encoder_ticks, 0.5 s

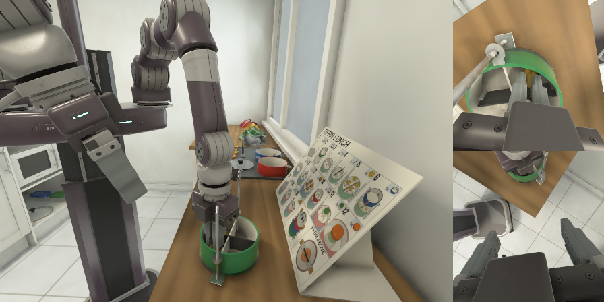R joints -13 31 20 86 31 43 -102, 484 -6 1120, -2 36 -93, 100 4 0, 94. L joints -3 61 13 88 0 18 -73, 479 164 911, 0 0 -100, -97 -23 0, 10. Torso joints 871. Base. Camera 797 -52 1250, -75 58 -30, 61 79 1
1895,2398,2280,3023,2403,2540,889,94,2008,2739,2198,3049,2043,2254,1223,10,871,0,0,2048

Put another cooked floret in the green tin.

1895,2399,2280,3023,2403,2540,889,94,2007,2742,2200,3048,2043,2249,1224,7,871,0,0,2048
